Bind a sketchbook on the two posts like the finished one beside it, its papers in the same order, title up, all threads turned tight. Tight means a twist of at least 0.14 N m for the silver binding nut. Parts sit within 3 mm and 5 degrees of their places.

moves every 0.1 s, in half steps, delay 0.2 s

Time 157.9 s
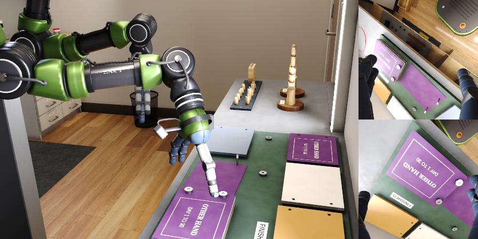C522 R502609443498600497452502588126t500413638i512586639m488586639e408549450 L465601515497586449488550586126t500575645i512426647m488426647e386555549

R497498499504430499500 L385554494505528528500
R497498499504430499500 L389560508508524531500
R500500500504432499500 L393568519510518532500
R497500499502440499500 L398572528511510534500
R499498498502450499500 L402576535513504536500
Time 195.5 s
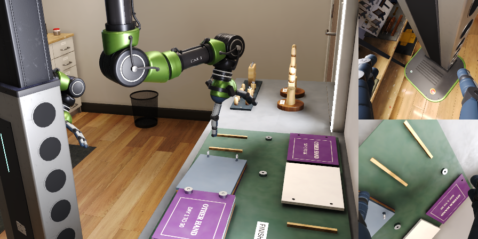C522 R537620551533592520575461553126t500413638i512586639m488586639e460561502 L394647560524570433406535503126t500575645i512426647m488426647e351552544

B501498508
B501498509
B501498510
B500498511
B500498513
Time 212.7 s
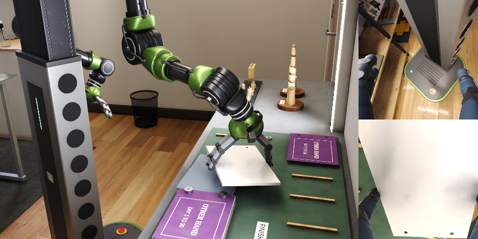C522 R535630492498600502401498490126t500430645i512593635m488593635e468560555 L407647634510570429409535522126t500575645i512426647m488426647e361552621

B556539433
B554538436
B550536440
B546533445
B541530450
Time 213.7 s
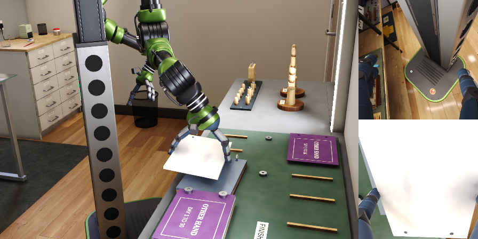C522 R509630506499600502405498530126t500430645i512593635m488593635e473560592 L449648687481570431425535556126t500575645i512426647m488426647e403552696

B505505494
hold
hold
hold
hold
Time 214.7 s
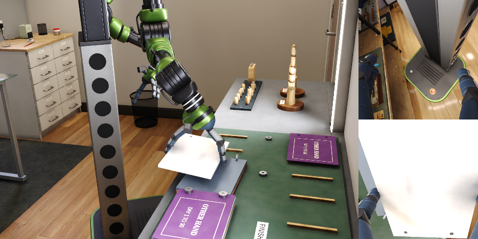C522 R507630508499600503406498533126t500430645i512593635m488593635e475560596 L453647691479570432427535559126t500575645i512426647m488426647e409552704

R510506459496500493500
R522514418492502488500
R530518384491502484500
R530518384492502488500
R520512416495502491500
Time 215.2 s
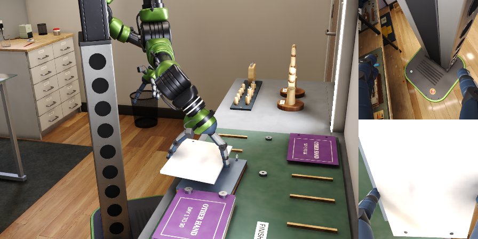C522 R509632500504600500406503534126t500430645i512593635m488593635e476560591 L453647691479570432427535559126t500575645i512426647m488426647e409552704

R510504459
hold
hold
hold
hold
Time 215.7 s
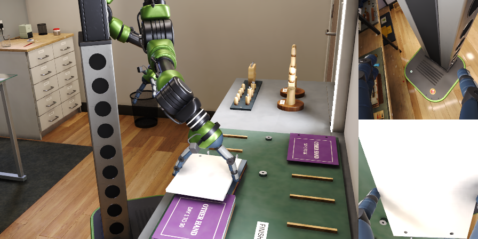C522 R513634486509600497407509535126t500430645i512593635m488593635e478556576 L453647691479570432427535559126t500575645i512426647m488426647e409552704

hold
hold
R500498500
hold
hold
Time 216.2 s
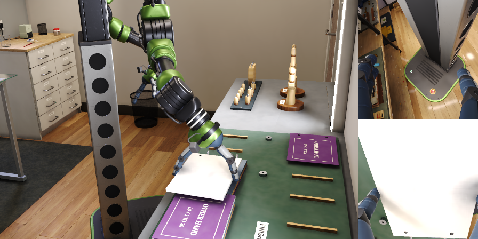C522 R513634486509600497407509535126t500430645i512593635m488593635e478556576 L453647691479570432427535559126t500575645i512426647m488426647e409552704

hold
hold
R508500525
R519500548
R525500567
R528498569498500501500
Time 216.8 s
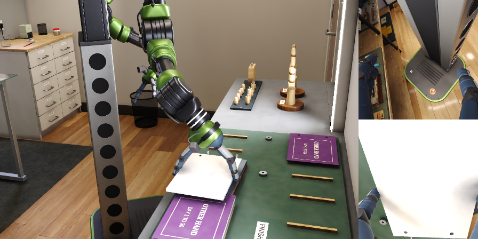C522 R513634486509600497407509535126t500430645i512593635m488593635e478556576 L453647691479570432427535559126t500575645i512426647m488426647e409552704

R524500564
R521506552
R513508534
R505508515
R502508506
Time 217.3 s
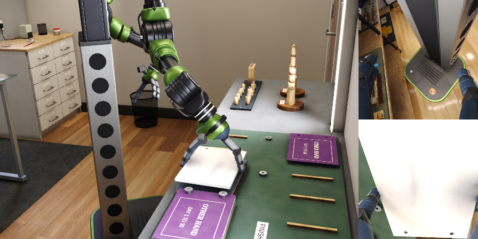C522 R519635500508600497407509535126t500430645i512593635m488593635e477559589 L453647691479570432427535559126t500575645i512426647m488426647e409552704

R499508503
R499510503
R498514501
R499520503
R500520500
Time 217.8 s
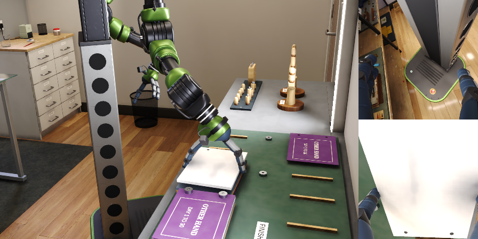C522 R520637502508600497407509534126t500430645i512593635m488593635e477560590 L453647691479570432427535559126t500575645i512426647m488426647e409552704

R500514500
hold
hold
R499498503
hold
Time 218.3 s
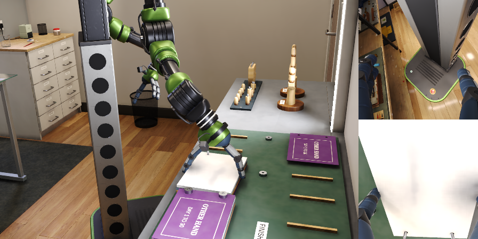C522 R519641502508600497407509535126t500430645i512593635m488593635e477559589 L453647691479570432427535559126t500575645i512426647m488426647e409552704

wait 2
R497498503t500507502i500496503m500496503
R495498504t500499500i500500501m500500501
R493498504t500498500i500502499m500502499
R491496505t500498500i500503498m500503498
R493494504t500497501i500505497m500505497
R493490504i500503498m500502498
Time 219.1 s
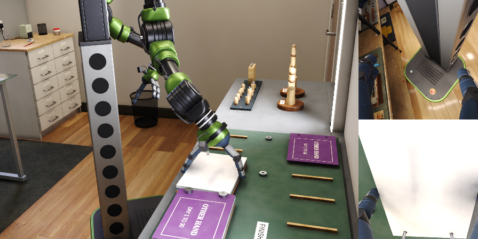C522 R519641502508600497407509535126t500427644i512595634m488595634e477559589 L453647691479570432427535559126t500575645i512426647m488426647e409552704

R497474503i500498501m500498501
R504456505i500494503m500494503
R528444514t500499500i500493504m500494504
R555444529501498502500t500492495i500494503m500494503
R587462542t500488492i500495503m500494503
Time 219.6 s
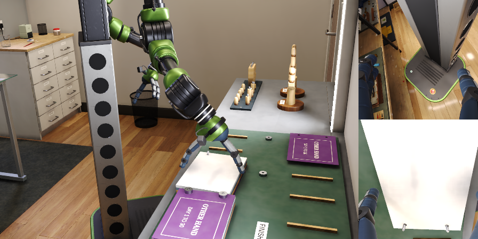C522 R518636503508600497407509535126t500424645i512594634m488594634e477560591 L453647691479570432427535559126t500575645i512426647m488426647e409552704

R606482551i500495503m500495503
R616494556500498500500t500494496
R619498557500498500500
R619498557500498500500
R619500559
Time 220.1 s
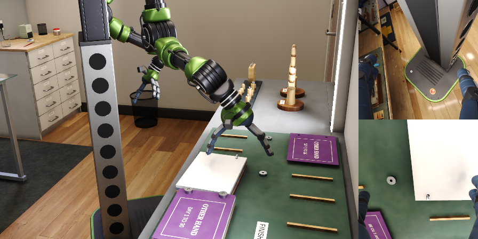C522 R538630512507600497406507533126t500413638i512587638m488587638e478560595 L453647691479570432427535559126t500575645i512426647m488426647e409552704

R619500559502498499500
R619498559
R619498557500498500500
R617498558500498500500
R617498558500498500500
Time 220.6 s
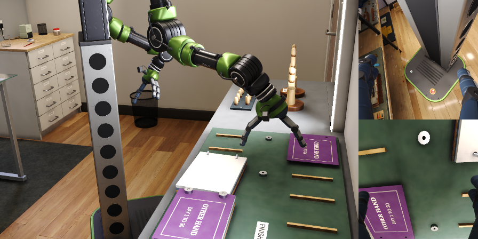C522 R565630524506600498406506532126t500412638i512587638m488587639e485559592 L453647691479570432427535559126t500575645i512426647m488426647e409552704

R619498557500498500500
R619498557500498500500
R614500556500498500500
R590508545500498500500
R558518532
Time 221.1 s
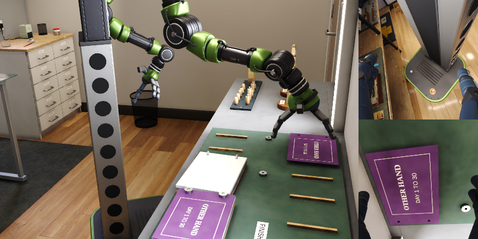C522 R591631537505600497405505531126t500412638i512587638m488587639e498556588 L453647691479570432427535559126t500575645i512426647m488426647e409552704

R528516516
R509508508
hold
hold
hold
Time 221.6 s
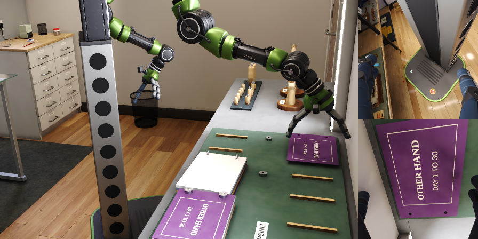C522 R602633542505600497405505530126t500412638i512587638m488587639e509552586 L453647691479570432427535559126t500575645i512426647m488426647e409552704

hold
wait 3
R496496499
hold
hold
hold
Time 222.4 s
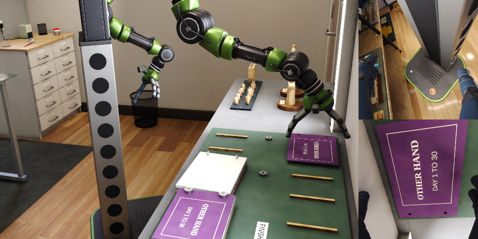C522 R601633542505600497405505530126t500412638i512587638m488587639e509552586 L453647691479570432427535559126t500575645i512426647m488426647e409552704

R493516504500498500500
R489532506
R487542506503498501500
R490538503
R494532502
R496526501
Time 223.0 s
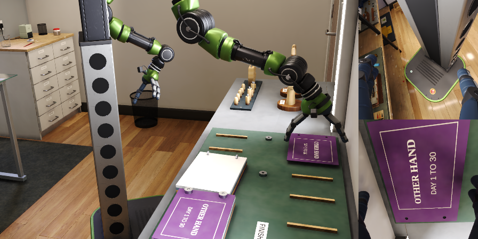C522 R600638542504600498405505529126t500412638i512587638m488587639e509552586 L453647691479570432427535559126t500575645i512426647m488426647e409552704

R498522501
R497520503
R498514501
hold
hold
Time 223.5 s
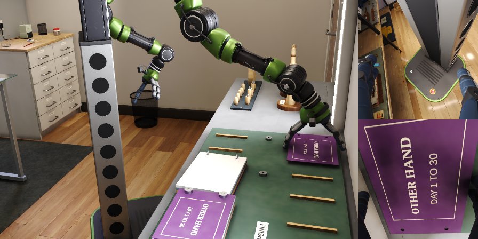C522 R600644542504600499405504529126t500412638i512587638m488587639e512550584 L453647691479570432427535559126t500575645i512426647m488426647e409552704

Ri500499501m500499501
hold
Rt500515507
Rt500516507m500498501
Rt500514506i500498501
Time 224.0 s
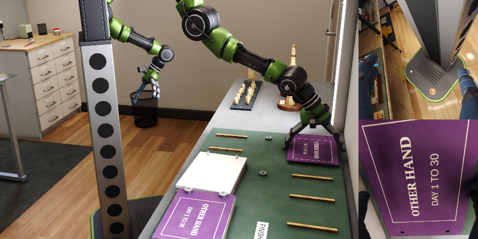C522 R600645542503600499405504529126t500413638i512588638m488588638e514549584 L453647691479570432427535559126t500575645i512426647m488426647e409552704

Rt500513504
Rt500516505
Rt500519506
R495502504t500519505
hold
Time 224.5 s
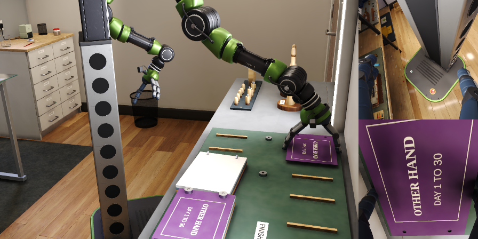C522 R600645542504600499405505529126t500427644i512589637m488590637e513549584 L453647691479570432427535559126t500575645i512426647m488426647e409552704

hold
hold
R494500502
R494498502
R494494502
R494490502
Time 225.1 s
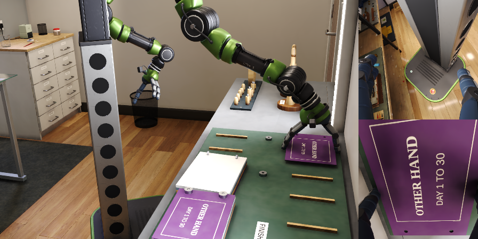C522 R600645542505600498405506529126t500430645i512592635m488592635e513550584 L453647691479570432427535559126t500575645i512426647m488426647e409552704

R496484501
R498476501
R498472501
R499468503
R499476503
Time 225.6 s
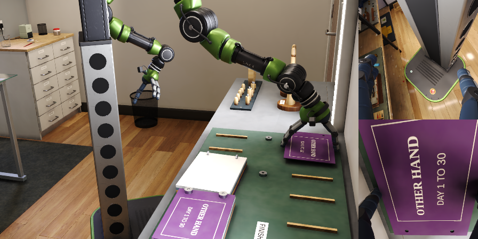C522 R599643542504600499405504529126t500432646i512593635m488593635e511551585 L453647691479570432427535559126t500575645i512426647m488426647e409552704

hold
hold
hold
R498506501
R498514501
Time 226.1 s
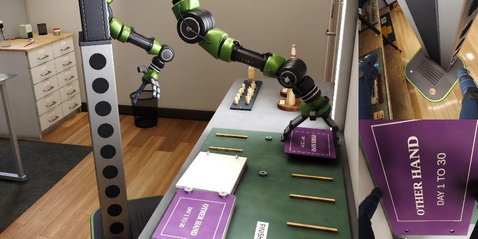C522 R600639543504600499404504529126t500432646i512593635m488593635e509551586 L453647691479570432427535559126t500575645i512426647m488426647e409552704

R498522501
R498522501
R498514501
hold
hold
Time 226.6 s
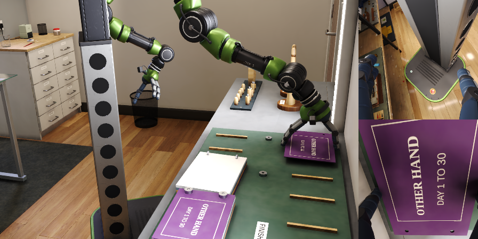C522 R600643542504600499404504529126t500432646i512593635m488593635e511550585 L453647691479570432427535559126t500575645i512426647m488426647e409552704

hold
Rt500510502i500494503m500494503
Rt500503501i500498501m500498501
Rt500499500i500501500m500501500
Rt500498500i500502499m500502499
Rt500497500i500504498m500504498
Rt500492499i500505497m500505497
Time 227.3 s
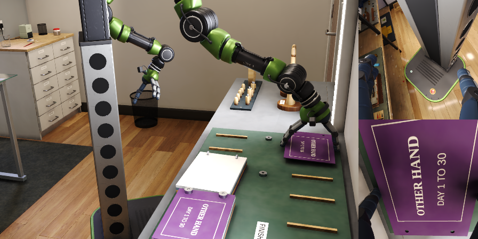C522 R600643543504600499405504529126t500430645i512595634m488595633e512550585 L453647691479570432427535559126t500575645i512426647m488426647e409552704

Rt500480490i500506496m500505496
Rt500479488m500504497
hold
Ri500499500m500501500
R498496501i500497502m500496502
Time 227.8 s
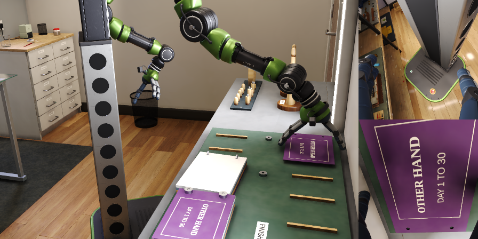C522 R600643543504600499405504529126t500410636i512601630m488601629e512550585 L453647691479570432427535559126t500575645i512426647m488426647e409552704

R500488500t500499499i500495503m500494504
R502478499i500493503m500492504
R504472499i500494503
R504470501
R506468500
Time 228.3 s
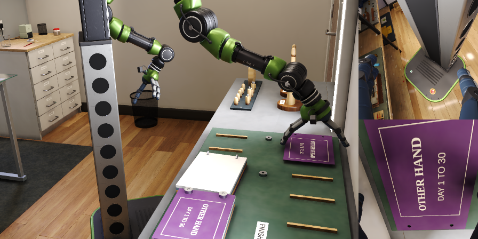C522 R600641542504600499405504529126t500406633i512594634m488595633e511550585 L453647691479570432427535559126t500575645i512426647m488426647e409552704

R506470500
R506478498
hold
Rt500497498
Rt500496497
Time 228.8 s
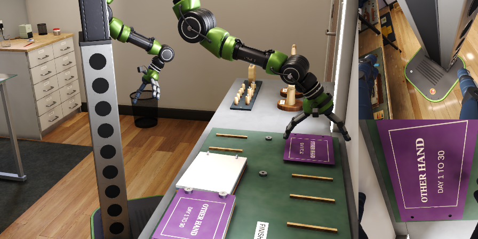C522 R601636542504600499404504529126t500408635i512592634m488592634e510551585 L453647691479570432427535559126t500575645i512426647m488426647e409552704

R500496500
R498496501t500502502i500495504m500495504
R490494503t500503503
R483494505t500504503i500495504
R483496505i500498501
Rt500508504i500494503m500494503
Rt500503501i500498501m500498501
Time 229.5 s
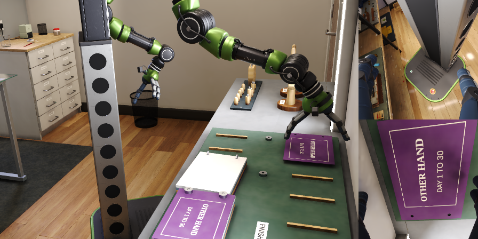C522 R601635542504600499404504529126t500411637i512588638m488588638e509552586 L453647691479570432427535559126t500575645i512426647m488426647e409552704

R496498501t500506504i500495503m500495503
Rt500508504i500493503m500493503
Rt500509504i500493503m500493503
Rt500501502i500504498m500503498
Rt500494498
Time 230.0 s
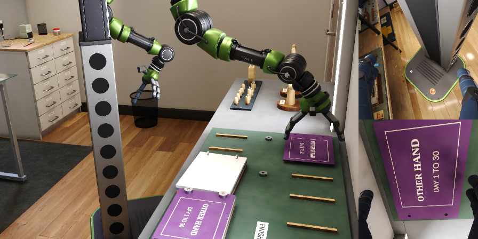C522 R599635543504600499404504529126t500419641i512582641m488583641e507553587 L453647691479570432427535559126t500575645i512426647m488426647e409552704

Rt500492497
Rt500490495m500503499
Rt500492496i500501500
Rt500493496
Rt500497498
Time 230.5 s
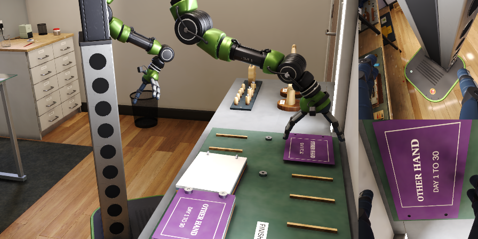C522 R599635543504600499405504529126t500415640i512586639m488585639e507553587 L453647691479570432427535559126t500575645i512426647m488426647e409552704

hold
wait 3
R487512504500498500500
R475526508501498502500
R475534508
R485530505
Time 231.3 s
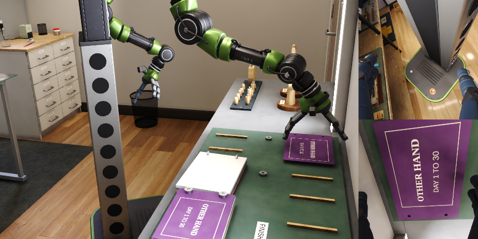C522 R599636543504600499404504529126t500409637i512586639m488586639e507553587 L453647691479570432427535559126t500575645i512426647m488426647e409552704

R494524502
R498522501
R498520501
R498518501
R498512501
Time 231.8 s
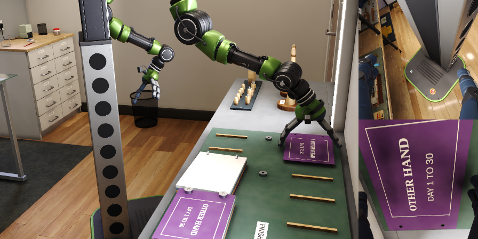C522 R596643544503600499404503529126t500409637i512586639m488586639e507552587 L453647691479570432427535559126t500575645i512426647m488426647e409552704

hold
hold
Ri500498501
hold
Rt500507504
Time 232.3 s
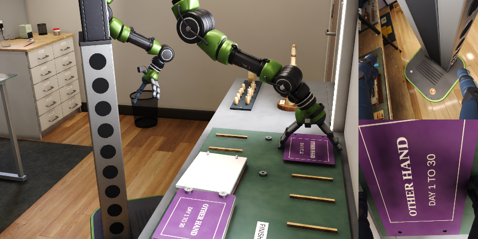C522 R596645544503600499404503529126t500409637i512587639m488587639e509552586 L453647691479570432427535559126t500575645i512426647m488426647e409552704

Rt500510506
Rt500509505
Rt500507503
Ri500499500
hold
Rt500504501m500499501
